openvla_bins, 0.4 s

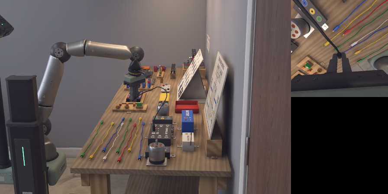R -60 -1 2038, -7 92 39, -65 25 -72, 11. Base. Camera 670, -2 -97 -26

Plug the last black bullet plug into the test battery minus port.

202 135 80 82 137 72 0 128 128 128
